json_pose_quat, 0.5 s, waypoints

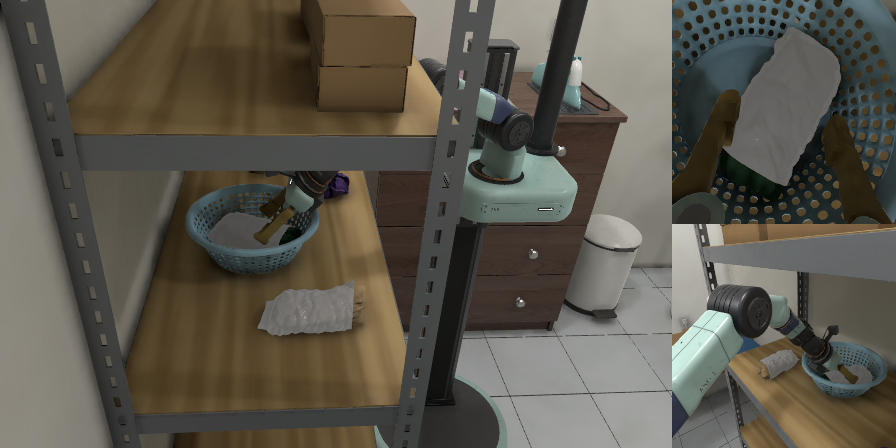R 164 -486 57, -10 -64 -76, -99 9 6, 76. Camera 1145 -446 673, -84 8 -53, 7 100 4
{"arm": {"position": [0.164, -0.486, 0.057], "rotation": [0.275, 0.641, -0.684, 0.213], "gripper": 0.076}}

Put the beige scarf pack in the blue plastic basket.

{"arm": {"position": [0.237, -0.458, 0.120], "rotation": [0.340, 0.630, -0.653, 0.248], "gripper": 0.100}}
